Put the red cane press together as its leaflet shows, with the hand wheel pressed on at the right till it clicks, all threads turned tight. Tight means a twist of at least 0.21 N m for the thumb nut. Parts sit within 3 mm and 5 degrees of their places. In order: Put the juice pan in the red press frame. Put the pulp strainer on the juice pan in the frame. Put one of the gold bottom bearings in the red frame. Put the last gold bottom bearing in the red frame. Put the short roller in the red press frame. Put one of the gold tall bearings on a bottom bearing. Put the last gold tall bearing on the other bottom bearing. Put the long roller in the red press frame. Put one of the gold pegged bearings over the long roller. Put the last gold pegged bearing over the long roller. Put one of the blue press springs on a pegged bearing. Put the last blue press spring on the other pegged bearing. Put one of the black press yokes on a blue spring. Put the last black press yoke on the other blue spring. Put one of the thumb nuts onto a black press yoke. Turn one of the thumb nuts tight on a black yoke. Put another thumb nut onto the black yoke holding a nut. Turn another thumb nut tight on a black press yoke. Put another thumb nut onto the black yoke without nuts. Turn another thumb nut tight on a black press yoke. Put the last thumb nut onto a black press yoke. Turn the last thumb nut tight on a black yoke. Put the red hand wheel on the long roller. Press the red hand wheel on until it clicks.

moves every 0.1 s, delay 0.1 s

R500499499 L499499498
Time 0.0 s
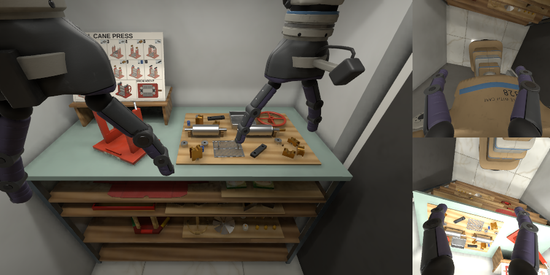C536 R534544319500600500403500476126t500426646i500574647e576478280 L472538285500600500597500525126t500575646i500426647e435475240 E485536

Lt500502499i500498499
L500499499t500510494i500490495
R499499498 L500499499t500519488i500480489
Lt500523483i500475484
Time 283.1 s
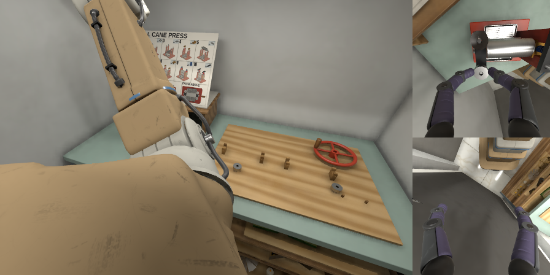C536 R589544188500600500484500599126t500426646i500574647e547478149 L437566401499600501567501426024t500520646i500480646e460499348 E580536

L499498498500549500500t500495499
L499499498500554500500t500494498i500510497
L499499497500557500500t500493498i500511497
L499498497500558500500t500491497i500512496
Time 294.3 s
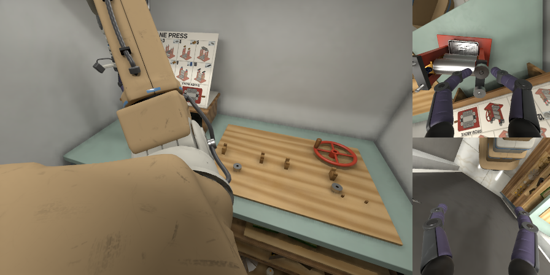C536 R589544188500600500484500599126t500426646i500574647e547478149 L437567401500600500417500556036t500527646i500474647e464490342 E580536

L499498499500444500500
L499498499499444500500
L499499499499444500500
L499499499500445500500
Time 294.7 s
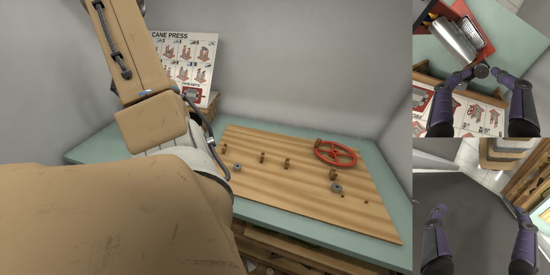C536 R589544188500600500484500599126t500426646i500574647e547478149 L437567401500600500403500474036t500527646i500474647e462493343 E580536

L499499499500445500500
L499499498500443500500
L500499498500445500500
L500499498500444500500e500508508
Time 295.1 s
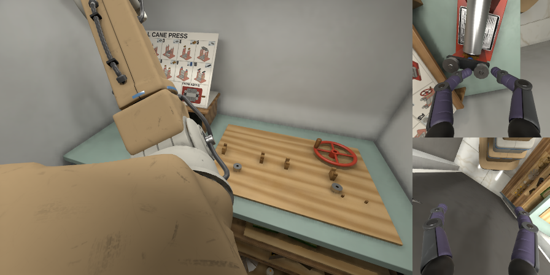C536 R589544188500600500484500599126t500426646i500574647e547478149 L436567401500600500455500410036t500527646i500474647e460496346 E580536

L499499499499444500500t500495500i500505500e502507507
L499499499500450500500
L500499498500460500500t500495500i500505500e501503502
L499498498500477500500t500495500i500505500
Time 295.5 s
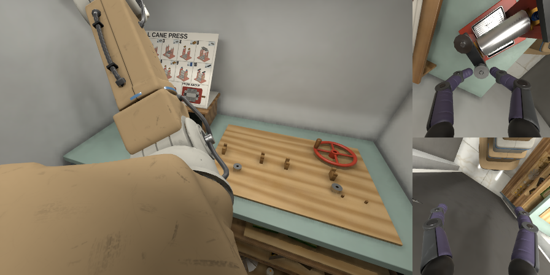C536 R589544188500600500484500599126t500426646i500574647e547478149 L437568401500600500534500406029t500523646i500477647e460500349 E580536

L499498498500492500500t500495500i500501500
Lt500499500i500502500
Lt500496498i500508497
L499499499500504500500t500492497i500515495
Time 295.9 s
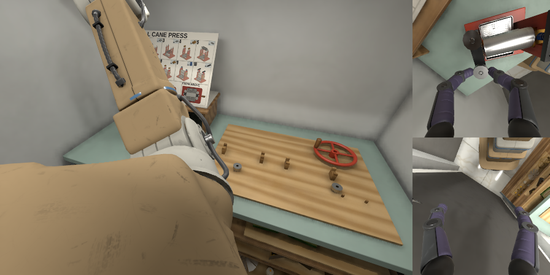C536 R589544188500600500484500599126t500426646i500574647e547478149 L437567401500600500553500416025t500520647i500478647e460499349 E580536

L499499499500520500500t500489495i500518493
L499498499500537500500t500489496i500516494
L499498498500549500500i500516494
L499498498500555500500t500489496
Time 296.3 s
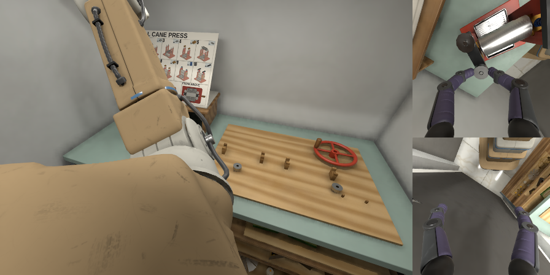C536 R589544188500600500484500599126t500426646i500574647e547478149 L437567401500600499535500406023t500520646i500480646e461498348 E580536

L499498499500557499500
L499498499500558499500
L499498499501558500500
L499498499501558500500
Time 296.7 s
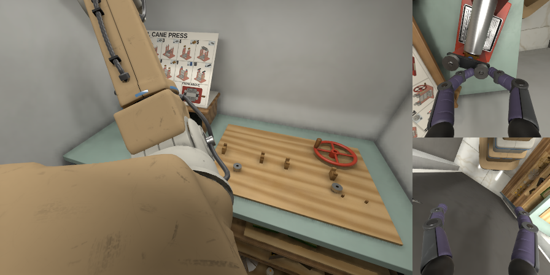C536 R589544188500600500484500599126t500426646i500574647e547478149 L437567401500600499446499416023t500520646i500480646e462494345 E580536

L499498499500557500500
L499498499500557500500
L499498499500558500500
L499498499500557499500
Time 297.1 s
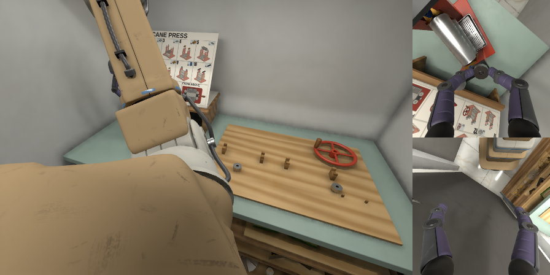C536 R589544188500600500484500599126t500426646i500574647e547478150 L436567401500600499403499477023t500520646i500480646e464491343 E580536

L499498499500556499500
L500498499501556500500
L500498498501557500500
L499498498500557500500
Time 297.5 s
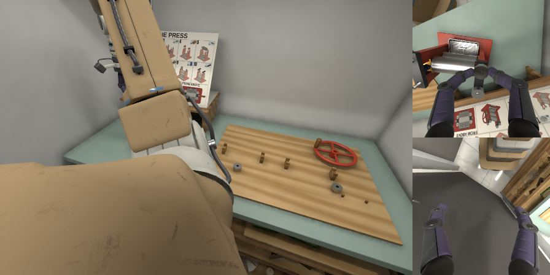C536 R589544188500600500484500599126t500426646i500574647e547478150 L437567401500600499427500568023t500520646i500480646e466490343 E580536

L499498499500557499500
L500498499500557499500
L500498498500557500500
L499498498500558500500
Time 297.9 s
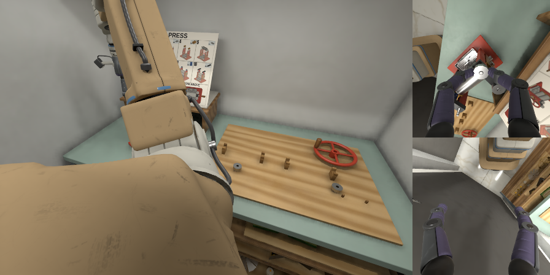C536 R589544188500600500484500599126t500426646i500574647e547478149 L437567401500600499504501600023t500520646i500480646e468490344 E580536

L499498499500557499500
L499498498500557499500e499508509
L499498498500558499500
L499498498500556499500
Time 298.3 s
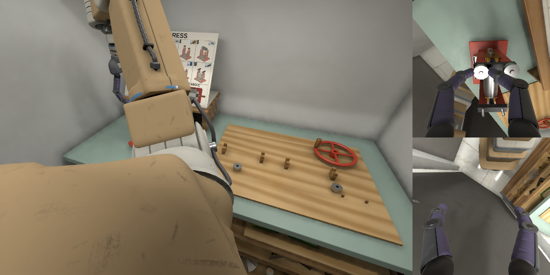C536 R589544188500600500484500599126t500426646i500574647e547478149 L437568401500600499580501561023t500520646i500481646e469492346 E580536

L499498498500557499500
L499498499500557500500
L499498499500557500500
L499498498500556499500t500491497i500512496
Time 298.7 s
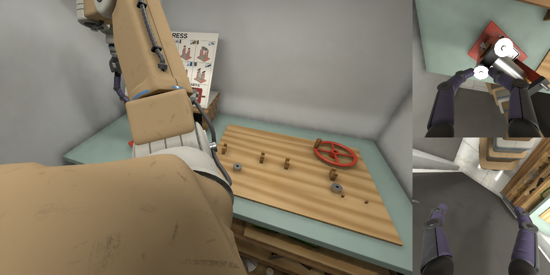C537 R589544188500600500484500599126t500426646i500574647e547478149 L437568401499600500598500479023t500520646i500480646e468496349 E580536

L499498498500550499500t500497499i500504499e496504501
L499498498500538500500t500501500i500499500e500499499
L499498499500504500500t500503500i500497500
L499499499500470500500t500505500i500496500
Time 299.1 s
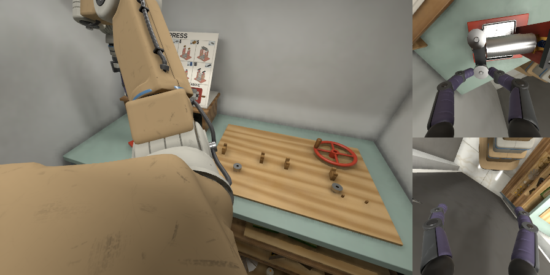C536 R589544188500600500484500599126t500426646i500574647e547478149 L437567401500600500559500419025t500521646i500479647e467497350 E580536

L500499499500452500500i500496500
L500498499500445500500
L500498499501444500500i500498500
L499499499501443500500t500501500
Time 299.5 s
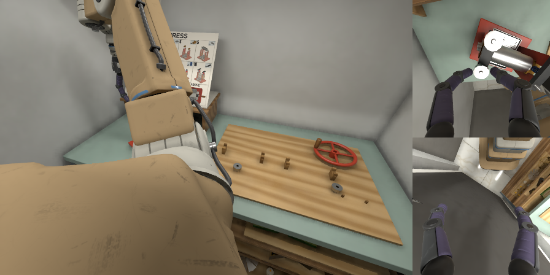C536 R589544188500600500484500599126t500426646i500574647e547478149 L437568401500600499591500458033t500525646i500476647e468495348 E580536

L499499498500442500500
L499498498500443501500
L499498499500442501500
L499498499500442501500
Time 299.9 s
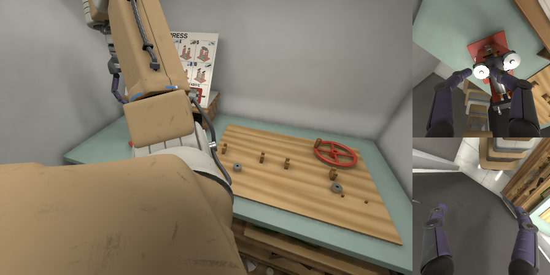C536 R589544188500600500484500599126t500426646i500574647e547478149 L437568401500600499586500551035t500526646i500474647e468492346 E580536

L500499499500443500500
L500498499501443500500
L499498499500444501500
L499498499500443501500
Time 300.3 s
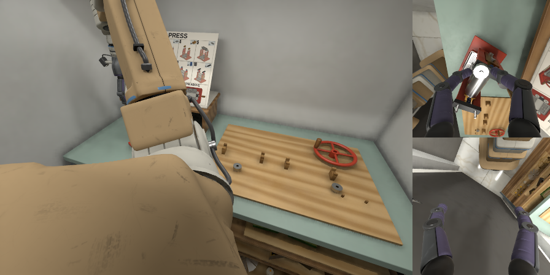C536 R589544188500600500484500599126t500426646i500574647e547478149 L437568401501600500526500597035t500526646i500474647e467490343 E580536

L499499499500443500500
L499499499500442500500
L499498499500442500500
L500498499500444500500
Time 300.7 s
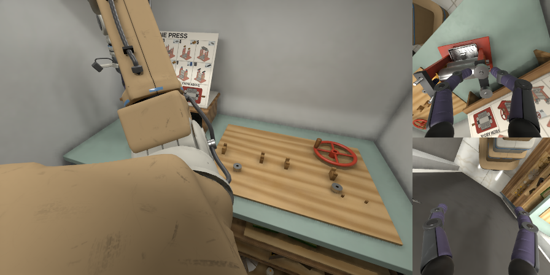C536 R589544188500600500484500599126t500426646i500574647e547478150 L436568401500600500443500582035t500526646i500474647e465490342 E580536

L500499499500443501500
L499499499499442500500
L499499499500442500500
L499499499500442500500
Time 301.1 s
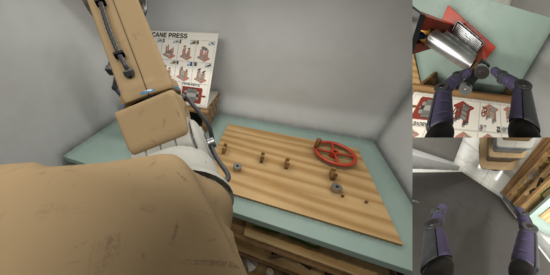C536 R589544188500600500484500599126t500426646i500574647e547478150 L436567401500600500400500499035t500526646i500474647e463492343 E580536

L499499498500443500500
L500499498500444500500
L500498499499444500500
L499499499499443500500
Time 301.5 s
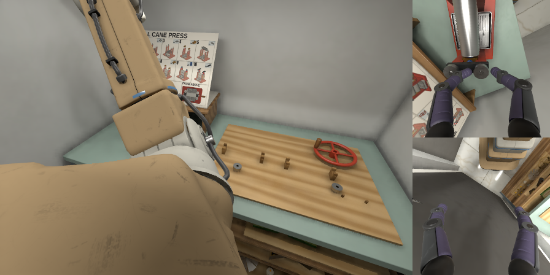C536 R589544188500600500484500599126t500426646i500574647e547478149 L436568401500600500428500431035t500526646i500474647e460495345 E580536

L499499499500442500500e499510509
L499499498500445500500t500495500i500505500e500505505
L500499498500450500500e501503503
L500499498500460500500t500495500i500505500e501502502
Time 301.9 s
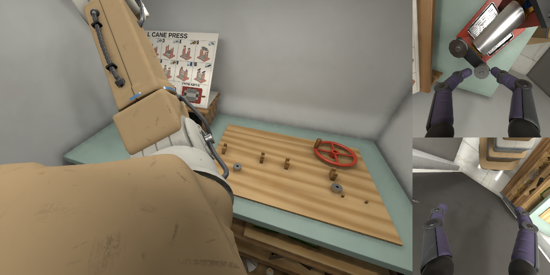C537 R589544188500600500484500599126t500426646i500574647e547478149 L436568401500600500507500400035t500526646i500474647e460499348 E580536

L499498499500476500500t500495500i500505500
Lt500495500i500501500
Lt500498499i500504499
Lt500494498i500509497
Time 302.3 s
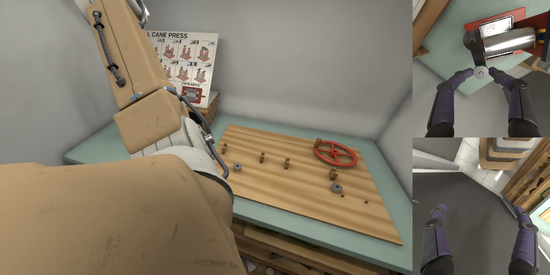C536 R589544188500600500484500599126t500426646i500574647e547478149 L437567401500600499553500415026t500521647i500479647e460500349 E580536

L499499499500503500500t500490496i500516494
L499499498500519500500t500489496i500517494
L499498498500538500500t500488496
L499498499500550500500
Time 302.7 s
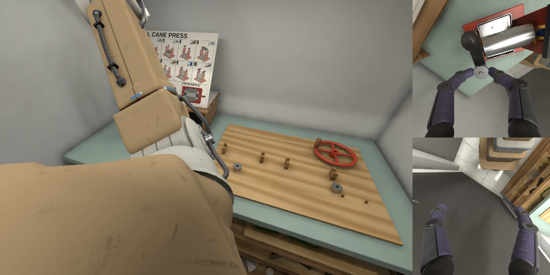C536 R589544188500600500484500599126t500426646i500574647e547478149 L437568401500600499543499410023t500520646i500480646e460499348 E580536

L499498499500556499500
L499498499501558499500
L499498499501557500500
L499498499501558500500
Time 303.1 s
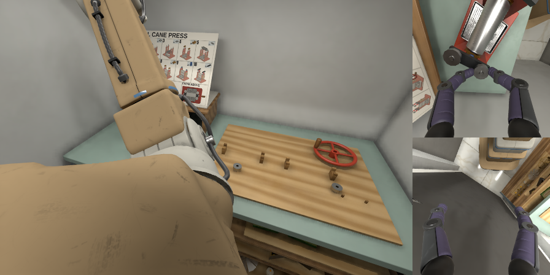C536 R589544188500600500484500599126t500426646i500574647e547478149 L437568401500600499465499406023t500520646i500480646e461495345 E580536

L499498499500557500500
L499498499500558500500
L499498499500558500500
L500498499500557499500
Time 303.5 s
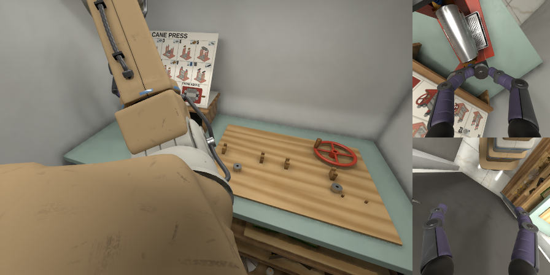C536 R589544188500600500484500599126t500426646i500574647e547478150 L436568401500600499406499467023t500520646i500480646e463492343 E580536

L499498499500558499500
L499498499501557500500
L500498499501557500500
L500498498500558500500
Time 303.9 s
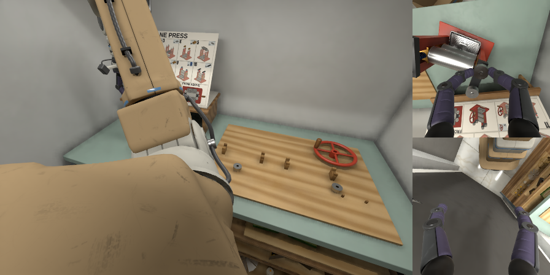C536 R589544188500600500484500599126t500426646i500574647e547478149 L436568401500600499413500550023t500520646i500480646e465490343 E580536

L500498498500557500500
L500498499500557499500
L499498499500558499500
L499498498500558499500
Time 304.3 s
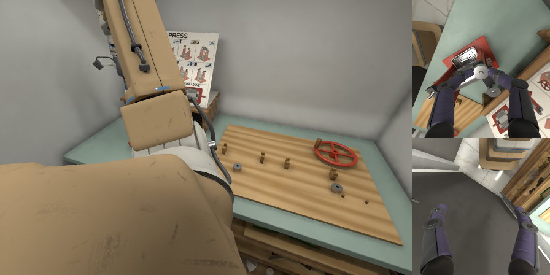C536 R589544188500600500484500599126t500426646i500574647e547478149 L437568401500600499482501598023t500520646i500480646e467490343 E580536

L500498498500558500500
L500498498500557500500
L499498498500557499500e500508509
L499498498500558499500
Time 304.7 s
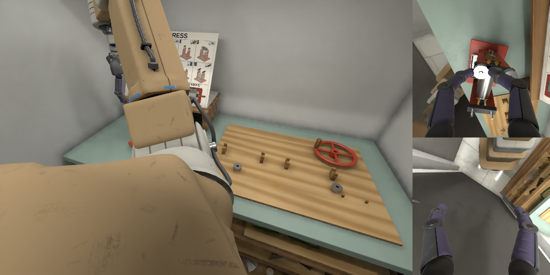C537 R589544188500600500484500599126t500426646i500574647e547478149 L437568401499600499564501577023t500520646i500480646e469491345 E580536

L499498498500558499500
L499499498500558499500
L499499498500557500500
L499498498500557500500
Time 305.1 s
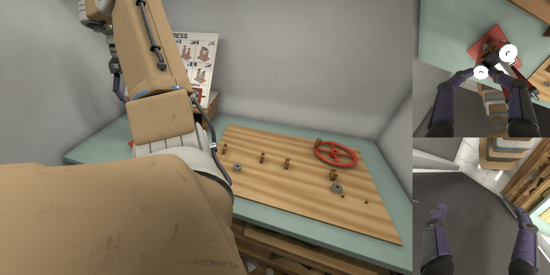C537 R589544188500600500484500599126t500426646i500574647e547478149 L437568401500600500600500501023t500520646i500480647e468495348 E580536

L499499499500556499500t500491497i500512496
L499499499499551499500t500497499i500504499e494506502
L499499498500537500500t500501500i500499500
L499498498500505500500t500503500i500497500
